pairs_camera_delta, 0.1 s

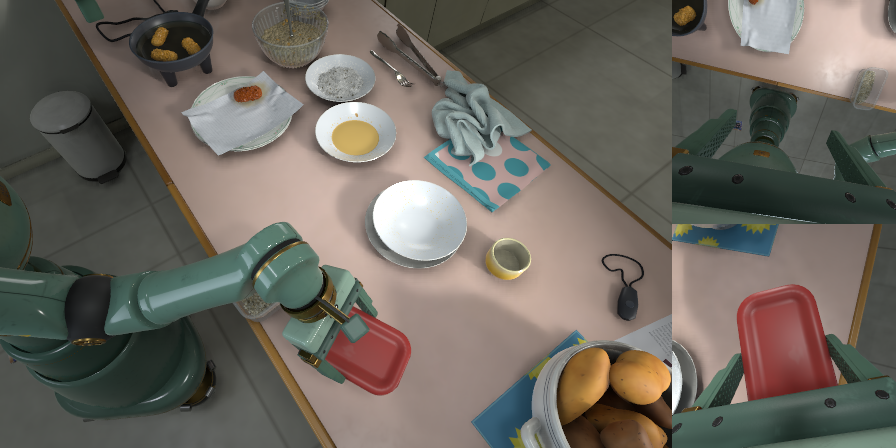R 25 174 572, 43 63 64, -48 77 -43, 97. L -333 -303 494, -1 51 86, 58 70 -41, 110. Camera 697, 1 -51 -86

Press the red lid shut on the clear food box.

R: position x=-17 y=-16 z=+9 rotation rx=+0.0 ry=-4.7 rz=-8.6 grip=-10 | L: position x=+0 y=+0 z=+0 rotation rx=+0.0 ry=+0.1 rz=+0.0
